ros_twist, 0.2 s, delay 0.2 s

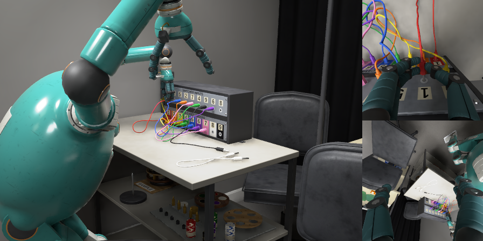R 280 -402 392, 25 25 -94, -83 55 -7, 126, tips 0 -75 146, 12 74 147, -12 74 147. L 511 506 155, 4 2 -100, -20 98 1, 7, tips 0 12 144, 12 -12 146, -12 -11 146. Base. Camera -26 -1320 490, 31 92 -23, 95 -32 0

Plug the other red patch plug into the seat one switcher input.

right_twist: {linear: {x: 0.000, y: 0.000, z: 0.000}, angular: {x: 0.00, y: 0.00, z: 0.00}}
right_gripper: {position: 0.126}
right_thumb: {thumb_x: 0.000, thumb_y: 0.000, thumb_z: 0.000}
right_index: {index_x: 0.000, index_y: 0.000, index_z: 0.000}
right_middle: {middle_x: 0.000, middle_y: 0.000, middle_z: 0.000}
left_twist: {linear: {x: 0.043, y: 0.016, z: 0.001}, angular: {x: 0.00, y: 0.00, z: 0.00}}
left_gripper: {position: 0.000}
left_thumb: {thumb_x: 0.000, thumb_y: 0.000, thumb_z: 0.000}
left_index: {index_x: 0.000, index_y: 0.000, index_z: 0.000}
left_middle: {middle_x: 0.000, middle_y: 0.000, middle_z: 0.000}
cmd_vel: {linear: {x: 0.000, y: 0.000}, angular: {z: 0.00}}
